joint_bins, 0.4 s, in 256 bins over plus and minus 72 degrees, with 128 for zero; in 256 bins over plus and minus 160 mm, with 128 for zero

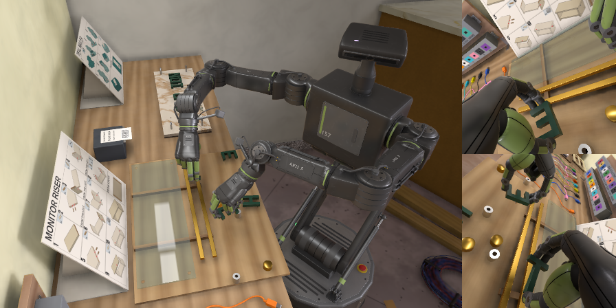R joints 87 71 -78 102 100 -63 -16, 488 -295 110, 0 0 -100, 71 71 0, 52, tips 15 13 124, 24 79 126, 7 80 125, -10 43 56, -22 42 51. L joints 97 4 -93 84 63 -72 69, 524 -109 98, 0 -1 -100, -96 29 0, 52, tips 15 -12 125, 24 -79 126, 6 -80 125, -10 -42 56, -22 -42 51. Torso joints 327. Base. Camera 1093 429 984, -56 -52 -65, -69 73 1

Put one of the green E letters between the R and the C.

128 128 128 128 128 128 128 99 128 128 128 128 128 128 128 128 128 128 128 128 128 128 128 128 128 128 128 128 128 128 99 128 128 128 128 128 128 128 128 128 128 128 128 128 128 128 128 130 114 119
